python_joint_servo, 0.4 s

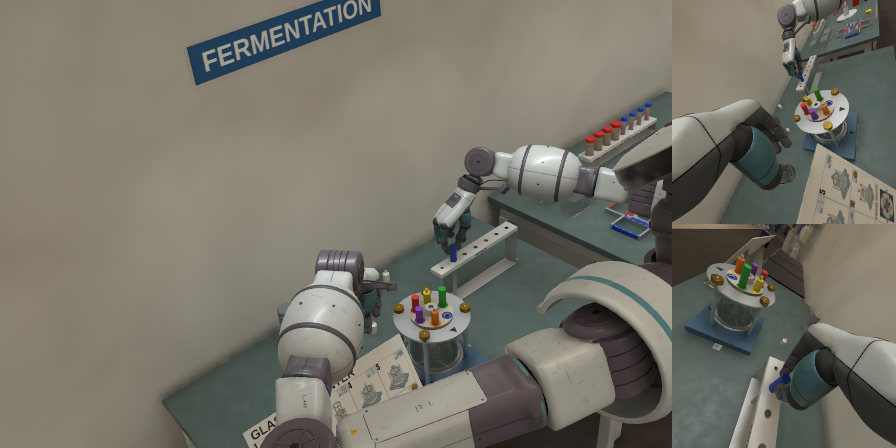R joints 69 40 -55 76 93 -72 -57, 768 -209 192, 1 0 -100, 18 98 0, 1, tips 21 42 152, 24 75 154, 9 54 88. L joints 82 71 -71 122 82 -56 2, 580 243 332, 0 1 -100, -67 74 1, 30, tips 22 -33 153, 34 -84 155, 9 -83 154. Torso joints 543. Base. Camera -386 929 1378, 70 -46 -55, -61 -78 -12
right.servo_j([1.204, 0.698, -0.960, 1.320, 1.621, -1.258, -0.994])
right.gripper.move(0.001)
right.move_thumb(0.021, 0.042, 0.152)
right.move_index(0.024, 0.075, 0.154)
right.move_middle(0.009, 0.054, 0.088)
left.servo_j([1.425, 1.242, -1.241, 2.128, 1.431, -0.976, 0.039])
left.gripper.move(0.030)
left.move_thumb(0.022, -0.033, 0.153)
left.move_index(0.034, -0.084, 0.155)
left.move_middle(0.009, -0.083, 0.154)
torso.move(0.543)
base.move(0.000, 0.000, 0.000)

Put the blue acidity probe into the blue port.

right.servo_j([1.209, 0.700, -0.958, 1.326, 1.622, -1.264, -0.987])
right.gripper.move(0.000)
right.move_thumb(0.024, 0.063, 0.145)
right.move_index(0.028, 0.054, 0.146)
right.move_middle(0.009, 0.054, 0.082)
left.gripper.move(0.031)
left.move_thumb(0.021, -0.033, 0.153)
left.move_index(0.033, -0.084, 0.155)
